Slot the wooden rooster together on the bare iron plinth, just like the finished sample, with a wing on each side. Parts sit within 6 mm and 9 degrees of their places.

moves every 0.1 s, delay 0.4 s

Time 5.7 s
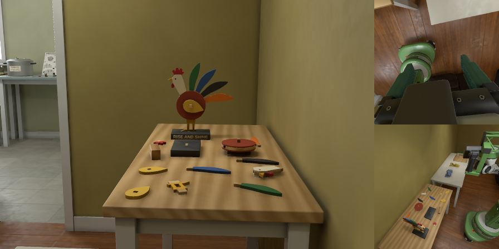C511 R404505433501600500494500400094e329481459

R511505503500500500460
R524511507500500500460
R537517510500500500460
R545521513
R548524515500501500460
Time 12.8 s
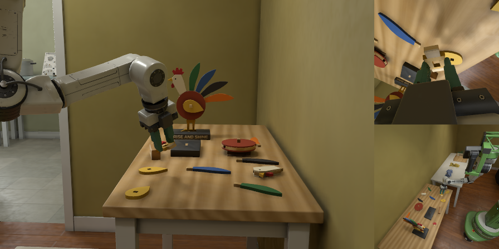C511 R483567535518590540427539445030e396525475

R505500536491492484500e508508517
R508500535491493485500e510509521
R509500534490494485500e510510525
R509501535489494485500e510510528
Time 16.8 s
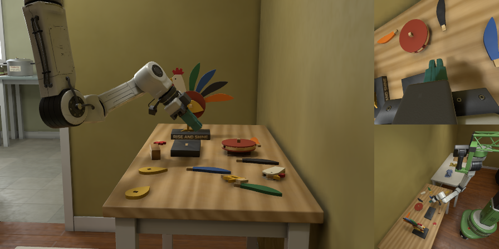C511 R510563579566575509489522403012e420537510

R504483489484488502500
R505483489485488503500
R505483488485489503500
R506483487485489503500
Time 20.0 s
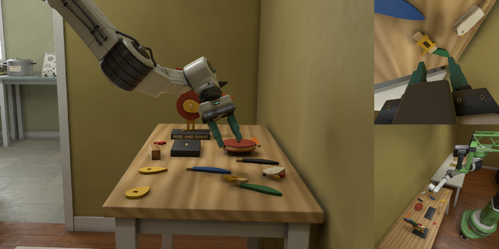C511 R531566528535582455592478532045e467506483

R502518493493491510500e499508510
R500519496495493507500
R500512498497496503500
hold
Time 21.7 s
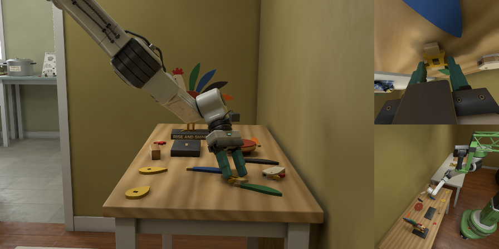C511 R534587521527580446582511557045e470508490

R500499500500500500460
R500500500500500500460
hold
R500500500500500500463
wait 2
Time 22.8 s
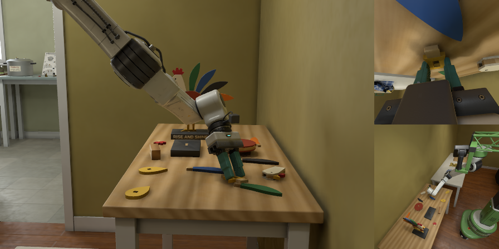C511 R533587521527580446582511557030e470508490

R500484500
R500492499
R500498500
hold
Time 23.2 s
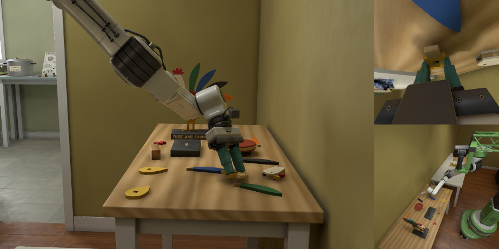C511 R533582521527580446581511557030e470506488

hold
R497488502501501498500
R494478504502503496500
R490477507504507492500
R487483510506510489500
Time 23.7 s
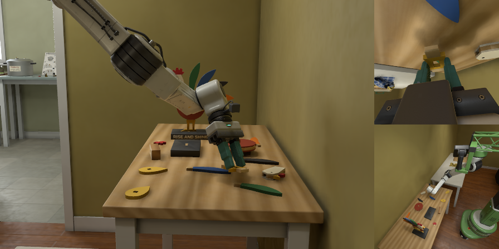C511 R534580521527580446582511557030e470505487

R484487512507511487500
R482491513507511486500
R480494514508511487500
R480496514508511487500
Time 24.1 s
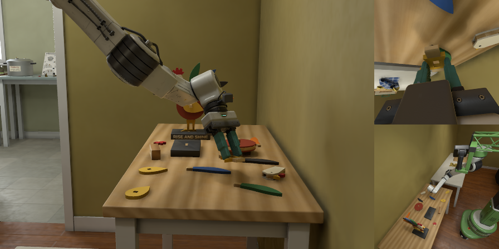C511 R530572524531580449587498550030e467507484

R481497515509511487500
R481498516509511487500
R481498517509510488500
R482498517509510488500
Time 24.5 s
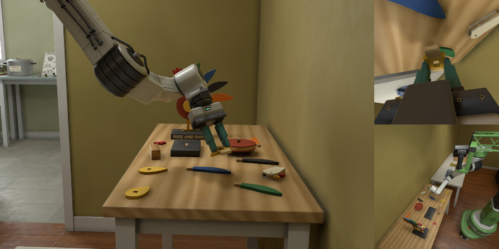C511 R522568529538579453591476533030e459513483

R483498518510510488500
R484498519511511488500
R484498520511510488500
R485498520511510489500
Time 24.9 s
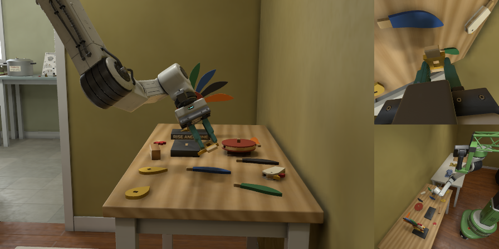C511 R514568537546578457588455514030e451520486

R486498521511510489500
R487498522511510489500
R487498522512510489500e487509513
R489498522513510490500
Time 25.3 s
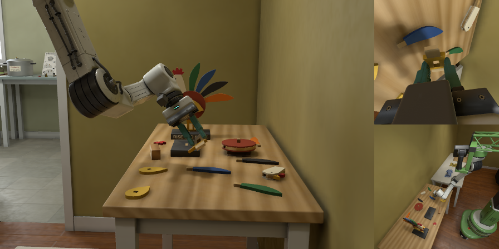C511 R507567545553576462580440492030e443526490

R490499523513509490500
R490499524512509490500
R490498524513509490500
R491498525514509490500e488506516
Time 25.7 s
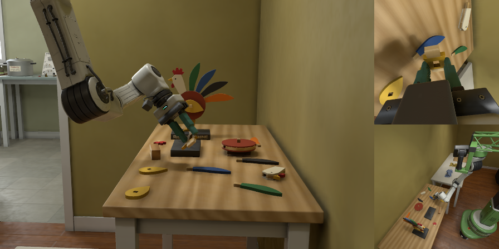C511 R501566554559573467567432469030e437530496

R493499525514509490500e489506516
R493500525514508491500e488506517
R494499525514508492500e487506518
R495499526515508492500e486505519
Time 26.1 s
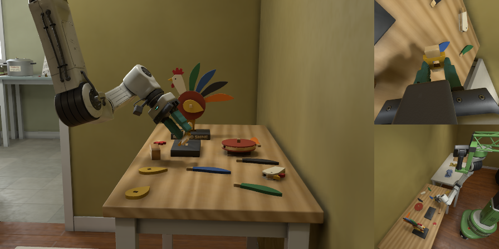C511 R497565565566570472551432447030e431534503

R495500526515508491500e485505519
R496500525515508491500e485504519
R497500526515508492500e484503521
R498500526516508493500e483503522
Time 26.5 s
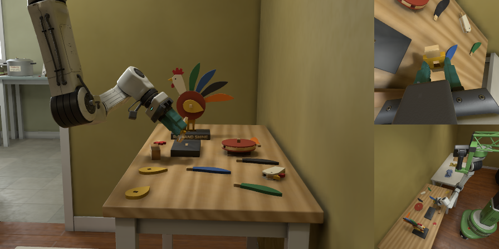C511 R495565576571567478535440428030e425537511

R499500526516507493500e481502523
R500500526516507493500e479501524
R501502526516507493500
R502504526516507493500
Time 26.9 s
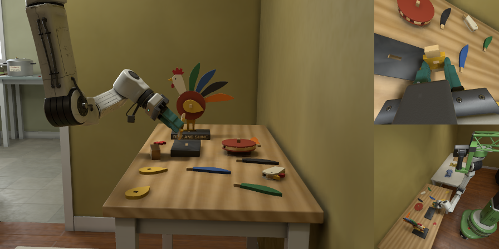C511 R493565587576562484518455413030e417538520

R504506525517506493500
R506509522517506494500
R508513516514505496500
R508514511510503497500e492497514
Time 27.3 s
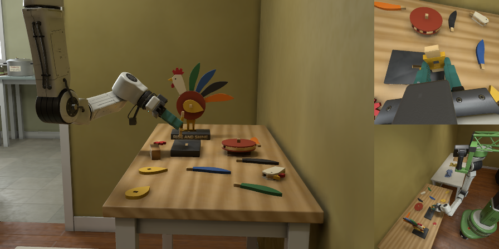C511 R494566598581558489504476403030e408538531

R507511506506502498500
R504507503503501499500
R502503500501500499500
hold
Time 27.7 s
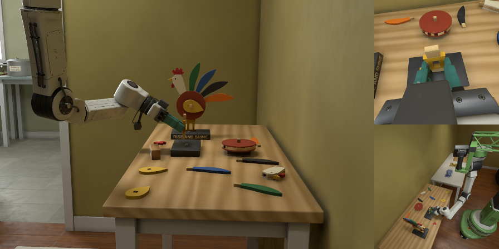C511 R497571605584554494496496400030e403537539

hold
R500502499501500500500
R500504499
R500506499501500499500
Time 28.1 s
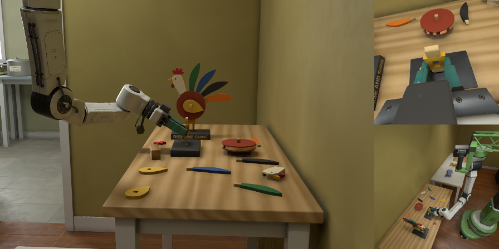C511 R498573606585553496495499400030e403537540

R500506500
R500507500
R499507500
R499508500500500501500
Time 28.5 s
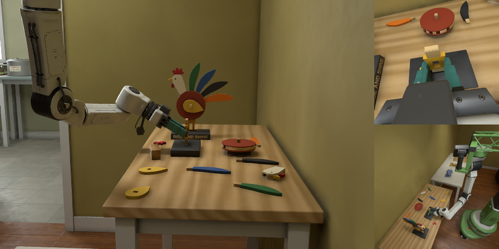C511 R498575606585552496495500400030e403537539

R500509500
R500507501
R500504500
hold
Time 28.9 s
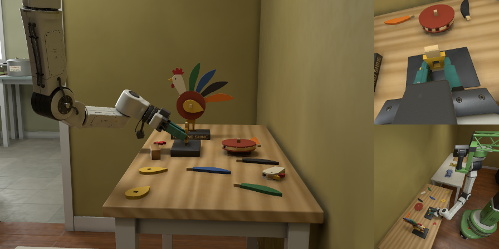C511 R498578606585552496495500400030e403537539

hold
hold
R500500500500500500513
hold
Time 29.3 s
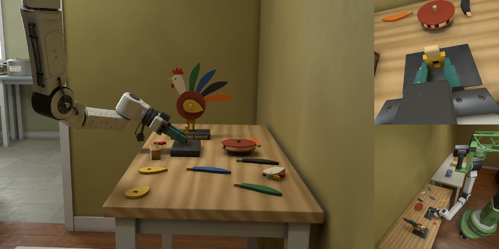C511 R498580606585553496495500400030e403537540

hold
hold
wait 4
R497499500
R492497500
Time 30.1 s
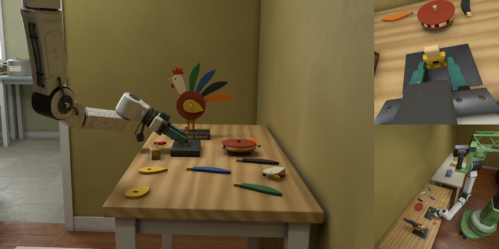C511 R498580606585553496495500400043e403537540

R484494501
R475492502
R477493501
R488496500
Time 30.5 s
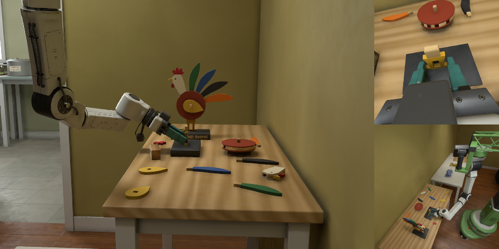C511 R497580606585553496495500400043e403537539

R497499500
hold
hold
R505489500500501502481
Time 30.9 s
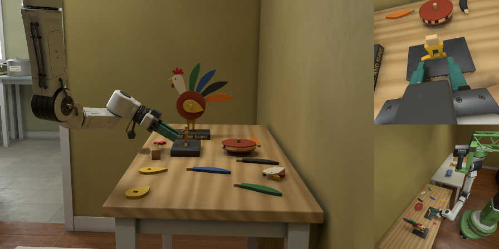C511 R488577607585552496496501400043e405538533

R510477500500501503500
R515465500500500504500e492498513
R520457499500500505500e488496522
R522453499501500505500e486492532
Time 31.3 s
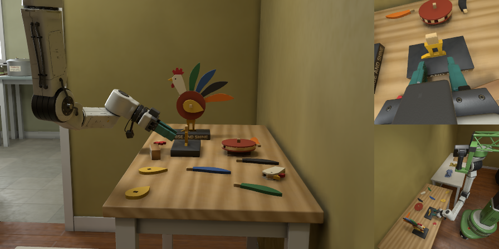C511 R488577607585553496495500400043e405538534

R524454499501500505500
R529459498500500505500
R536467495500500505500
R542484493500500505500
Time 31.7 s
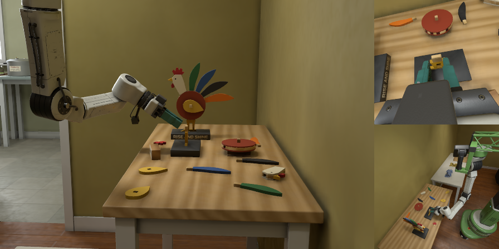C511 R496561606581559496494500400024e400536544

R546501491500501505500
R545517491500500505500
R542528491501500505500
R541532491501500505500e530488516
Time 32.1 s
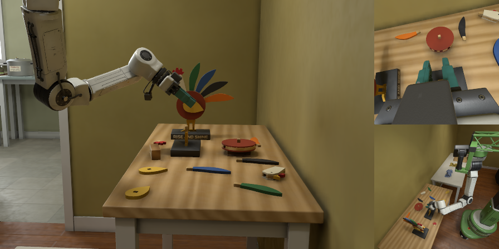C511 R509546605576565496494501400024e402529562

R541530493500500505500e534485517
R542528496500500505500e540482516
R540526499500500505500
R526526500501499504500
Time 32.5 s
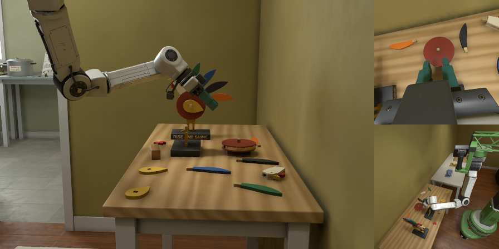C511 R529553601570571495493500400024e414523572

R510525501501499502500
R500518501
hold
hold
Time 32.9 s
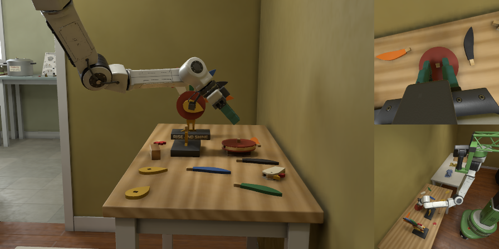C511 R546564599565576495493500400024e430516577

hold
R499509500500502500500
R499516501500503500500
R499518501
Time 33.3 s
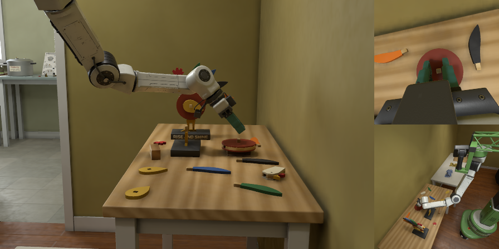C511 R547570600564577496493500400024e432516576

R499514500
R499509499
R499505500
R500502501
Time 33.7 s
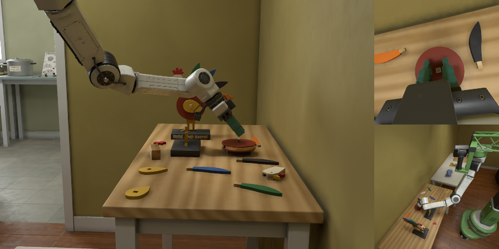C511 R547575600564577494491500400024e433516575

hold
hold
hold
R500500500500500500476
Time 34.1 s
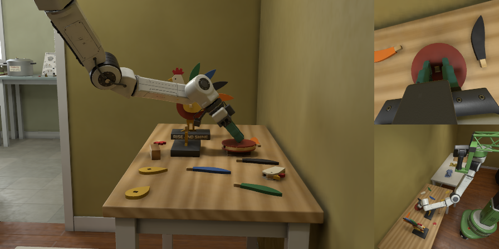C511 R547578600564577494491500400024e434517574

hold
hold
hold
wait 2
R499496500
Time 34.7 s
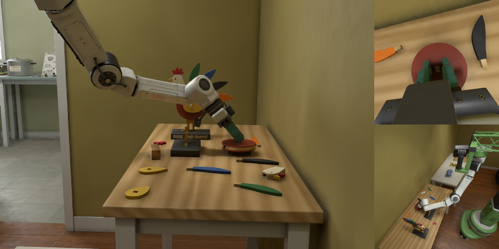C511 R547579600564577494491500400016e434517574

R499491500
R500482500
R501472500
R500473500e495494509
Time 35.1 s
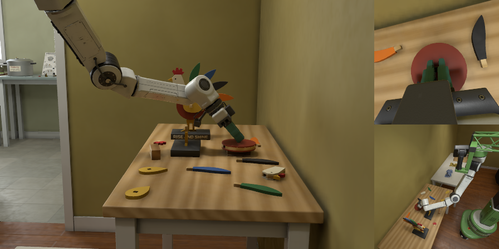C511 R547578600564577494491500400010e434517574

R499485500
hold
hold
hold
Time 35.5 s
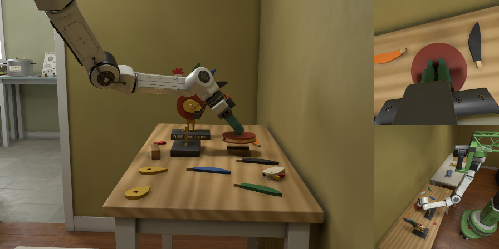C511 R547569600564577495491500400010e431515577

R499489500498498500500
R498479499495494500500
R496478499492490500500
R495483497489487500500
R494487497488486500500
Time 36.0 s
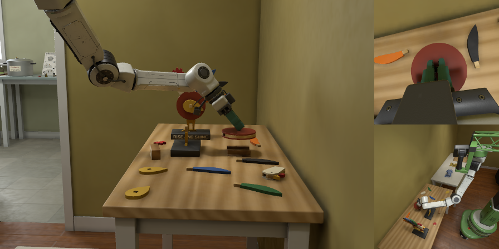C511 R547568600564577494491500400010e431515577

R492489497487486500500
R491491497487486500500
R489492496488485500500
R488494496488485501500
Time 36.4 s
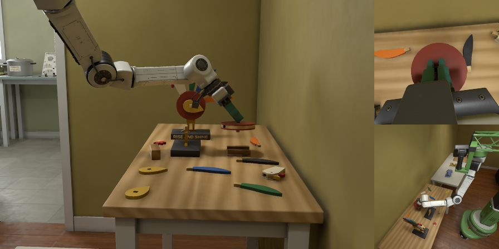C511 R545559599565576494507487401010e428517576

R488495497487486500500
R487495498487486500500
R487496499487486500500
R487495501488486500500e490507493
